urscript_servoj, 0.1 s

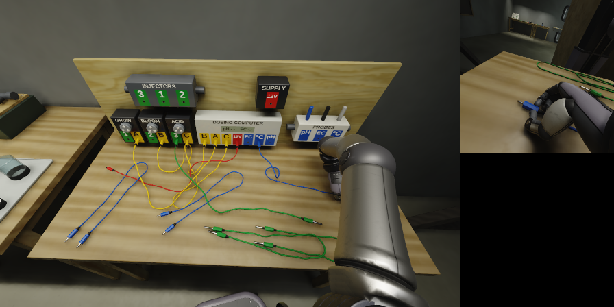R joints 100 37 2 50 143 90 22, 363 -497 0, -27 -49 -83, -88 48 0, 3, tips 15 27 90, 15 48 91, 5 36 62, -8 34 55. Torso joints 712. Base. Head -12 48. Camera 128 -19 603, 66 -14 -74, -21 -98 0
servoj([1.7433, 0.6473, 0.0332, 0.8760, 2.4908, 1.5709, 0.3783])
rq_move(247)
set_thumb([0.015, 0.027, 0.090])
set_index([0.015, 0.048, 0.091])
set_middle([0.005, 0.036, 0.062])
set_ring([-0.008, 0.034, 0.055])
set_torso([0.712])
set_base([0.000, 0.000, 0.0000])
set_head([-0.2086, 0.8362])

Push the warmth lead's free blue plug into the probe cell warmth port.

servoj([1.7439, 0.6485, 0.0326, 0.8764, 2.4901, 1.5705, 0.3776])
rq_move(255)
set_thumb([0.016, 0.036, 0.086])
set_index([0.017, 0.039, 0.086])
set_middle([0.006, 0.036, 0.059])
set_ring([-0.009, 0.034, 0.052])
